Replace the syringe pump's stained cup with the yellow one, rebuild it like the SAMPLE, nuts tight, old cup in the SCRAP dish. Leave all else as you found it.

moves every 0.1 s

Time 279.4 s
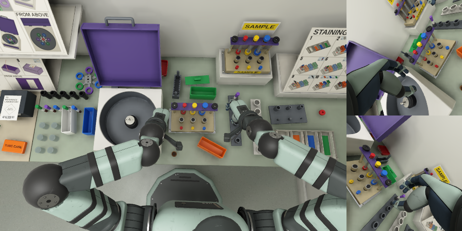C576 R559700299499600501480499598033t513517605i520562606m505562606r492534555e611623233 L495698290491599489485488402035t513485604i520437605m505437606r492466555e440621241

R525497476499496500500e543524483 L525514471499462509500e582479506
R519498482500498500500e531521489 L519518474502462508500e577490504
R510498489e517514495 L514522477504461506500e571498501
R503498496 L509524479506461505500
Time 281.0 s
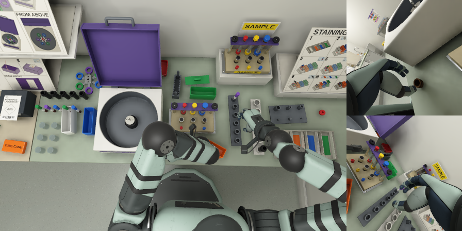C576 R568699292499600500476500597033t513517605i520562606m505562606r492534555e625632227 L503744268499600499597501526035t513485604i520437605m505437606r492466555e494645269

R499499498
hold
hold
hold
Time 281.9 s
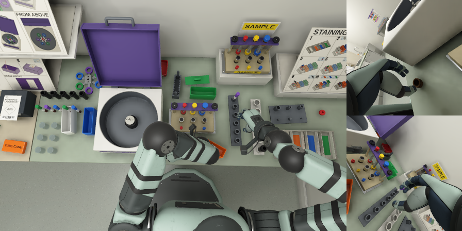C576 R567699292499600500476500597033t513517605i520562606m505562606r492534555e625631227 L503744268499600499597501526035t513485604i520437605m505437606r492466555e494645269

hold
L501504500
L502510501
L501514501
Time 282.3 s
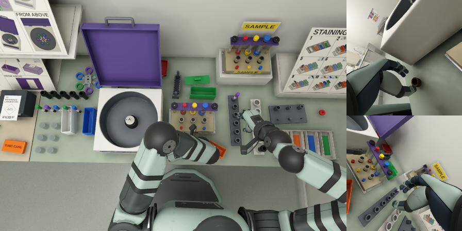C576 R567699292499600500476500597033t513517605i520562606m505562606r492534555e625631227 L504747268499600499597501526035t513485604i520437605m505437606r492466555e495647269

L500515500
L499513499
L499511499
hold
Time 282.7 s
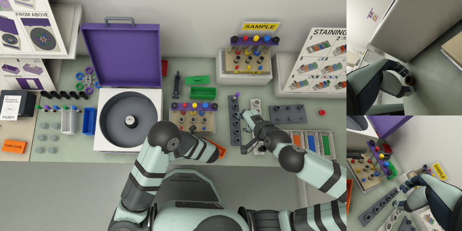C576 R567699292499600500476500597033t513517605i520562606m505562606r492534555e625631227 L504753268499600499597501526035t513485604i520437605m505437606r492466555e497652271

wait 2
L499500499
Lt500498500i500501500m500502500
Lt500495500i500505500m500506500
hold
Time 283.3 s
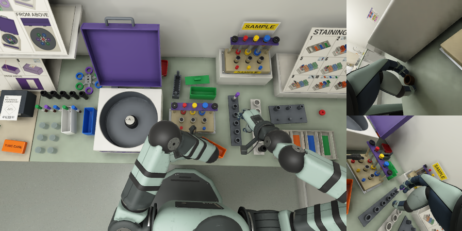C576 R567699292499600500476500597033t513517605i520562606m505562606r492534555e625631227 L504753268499600499597501526032t513483604i520439605m505439606r492466555e497652271

Lt500496500i500505500m500506500
Lt500496500i500505500m500506500
Lt500496500i500505500m500506500
Lt500496500i500505500m500506500
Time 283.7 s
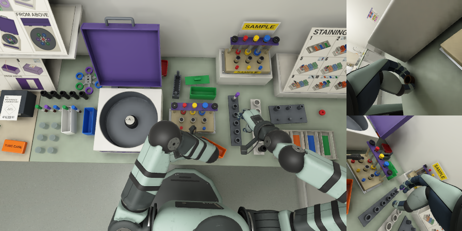C576 R567699292499600500476500597033t513517605i520562606m505562606r492534555e625631227 L504753268499600499597501526021t513479605i520445605m505446606r492466555e497652271

Lt499501500i500505500m500501499
Lt500498500i500501500m500502499
Lt500493498i499501499m500504498
Lt501488497i499502499m500506498r500500497
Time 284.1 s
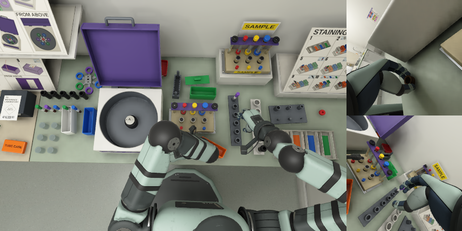C576 R567699292499600500476500597033t513517605i520562606m505562606r492534555e625631227 L504753268499600499597501526019t513479605i520447605m505448606r492466555e497652271

Lt501490498m500505499
L499498499i500504499m500505498
L499491499r500500498
L499483500500501499500r500500498
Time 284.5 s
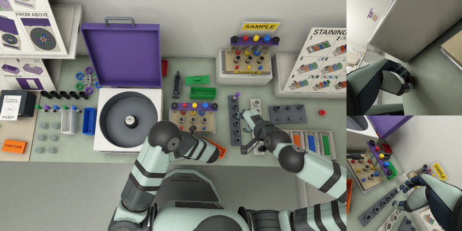C576 R567699292499600500476500597033t513517605i520562606m505562606r492534555e625631227 L504752268499600499597501526018t513478605i520447605m506448606r492466552e496651271

L500471502499506500500t500491498r500500498
L500461504497513501500r500500498
L498455507495520502500t500490498i499504499r500500498
L494452511494526503500m499506498r500500498
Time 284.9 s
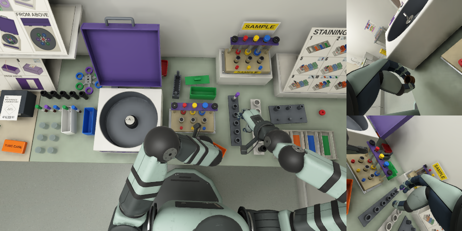C576 R567699292499600500476500597033t513517605i520562606m505562606r492534555e625631227 L504736271498600495600502508018t513478605i520447605m506448606r492466549e495638263

L487454515494531504500t501490497r500499498
L481459518494534506500
L476468524495535508500t501489497i499505499
L474476530495534509500i499505498r500499499
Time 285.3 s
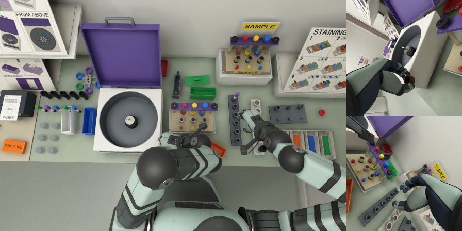C576 R567699291499600500476500597033t513517605i520562606m505562606r492534555e625631227 L496718279485599491591510459017t513477604i520447605m505448606r492465548e493624249

L474484536496533510500t501489497
L476491540497532510500
L479495540498527509500
L482496536499521507500
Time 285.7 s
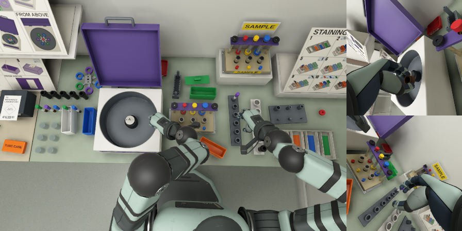C576 R567699292499600500476500597033t513517605i520562606m505562606r492534555e625631227 L485713296468595496561518423017t513477604i520447605m505448606r492464547e490621246

L487496526500513504500
L491495515500508502500
L495496506t500490498i499504499
Lt500492498i499503499m500505498
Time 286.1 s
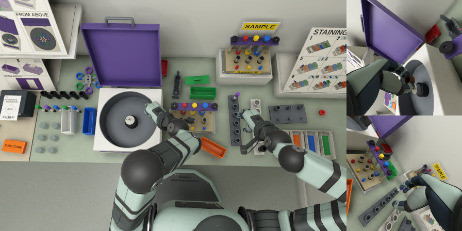C576 R567699292499600500476500597033t513517605i520562606m505562606r492534555e625631227 L481711304464593501549520415017t513477604i520447605m505448606r492464547e486621248

L499500499501500500500
hold
hold
B501499500
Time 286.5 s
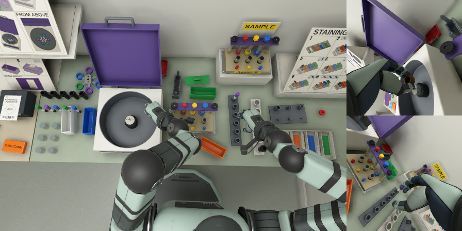C576 R567699292499600500476500597033t513517605i520562606m505562606r492534555e625631227 L481711304463593501549520415018t513478604i520447605m505448606r492464547e487621248

B508494500
B520486500
L502500502 B532477500
B536474501
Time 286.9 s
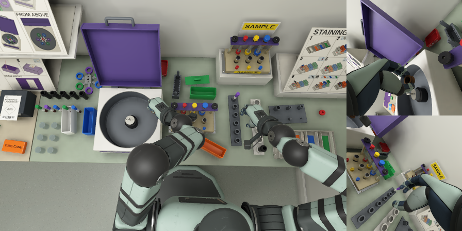C576 R572698298500600501476499597033t513517605i520562606m505562606r492534555e631631235 L486711311464593502549521415018t513478604i519447605m505448606r492464547e492621255

B533476501
B522484500
hold
hold
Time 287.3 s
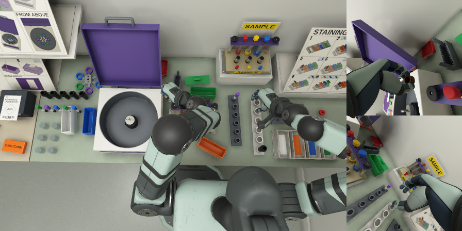C576 R582700311499600499476501597033t513517605i520562606m505562606r492534555e638631244 L496712323463593501549520415018t513478604i520447605m505448606r492464547e500621265

hold
L499500500500500500500
hold
hold
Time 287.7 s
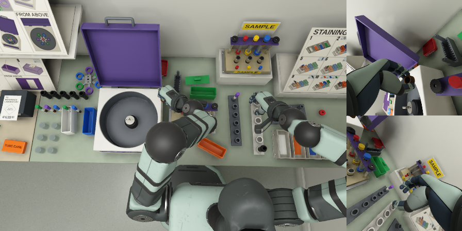C576 R580699308499600500476500597033t513517605i520562606m505562606r492534555e638631244 L494711321463593501549520415018t513478604i519447605m505448606r492464547e500621264

hold
hold
hold
hold
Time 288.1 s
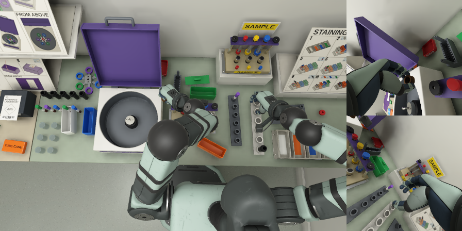C576 R580699308499600500476500597033t513517605i520562606m505562606r492534555e638631244 L494711321463593501549520415018t513478604i520447605m505448606r492464547e500621264

L502505510
L506510520
L513514527
L518517532500501499500e512525526
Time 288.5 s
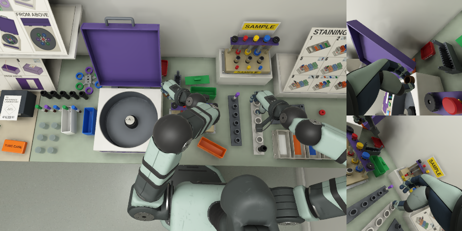C576 R580699309499600500476500597033t513517605i520562606m505562606r492534555e638631244 L497715329463593501549520415018t513478604i519447605m505448606r492464547e503626270

L517518536500502499500e506530530
L510519539501502499500
L502518541
L496516542t500490498
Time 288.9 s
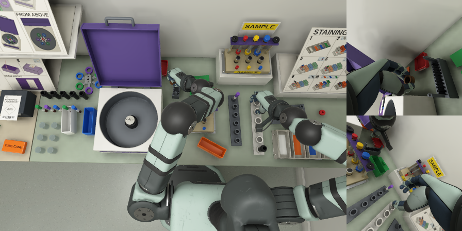C576 R580699309499600500476500597033t513517605i520562606m505562606r492534555e638631244 L502723346464593502548520414018t513478604i519447605m505448606r492464547e506639281

L490514541t500489497i500504499m500506497
L484513540t500488497i500505499
L479512539
L476512537
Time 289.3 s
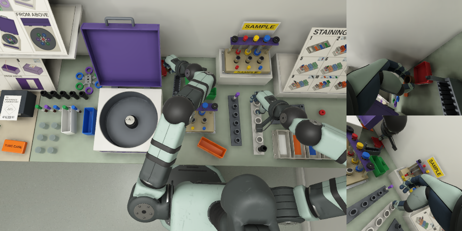C576 R580699309499600500476500597033t513517605i520562606m505562606r492534555e638631244 L496730364464593502548520414017t513477604i520447605m505448605r492464547e506651289

L476515531
L478518524
L486518513
L493515503
